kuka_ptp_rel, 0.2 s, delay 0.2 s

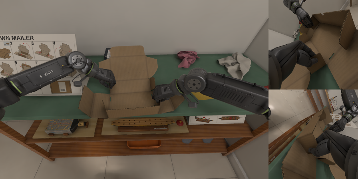R joints 72 56 -80 113 87 -49 -44, 494 -127 44, 34 0 -94, 0 100 0, 0, tips 13 32 104, 18 43 106, 4 41 105, -10 38 102, -23 40 92. L joints 81 42 -83 87 -73 55 119, 574 106 66, 26 -5 -96, 5 100 -4, 0, tips 13 -33 104, 17 -43 106, 4 -42 105, -11 -40 102, -23 -40 92. Torso joints 596. Base. Head -2 45. Camera 134 -2 488, 70 -2 -71, -3 -100 0

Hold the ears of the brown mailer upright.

R: PTP_REL {A1 0.00, A2 -0.07, A3 0.00, A4 -0.15, A5 0.08, A6 -0.02, A7 -0.10}
L: PTP_REL {A1 -1.38, A2 1.69, A3 -0.18, A4 2.83, A5 -1.01, A6 -2.54, A7 0.39}
L: SET_thumb({thumb_x 0.3, thumb_y 1.2, thumb_z 1.0})
L: SET_little({little_x -0.2, little_y 1.7, little_z -0.9})
